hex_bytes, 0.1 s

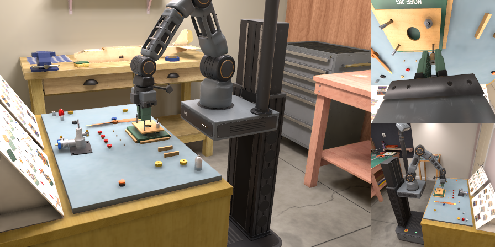R -144 439 1268, 0 100 0, 58 0 -81, 13. Base. Camera 550, 1 34 94, 100 -2 0

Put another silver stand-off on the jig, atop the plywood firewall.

800800819800800800FEC800800800
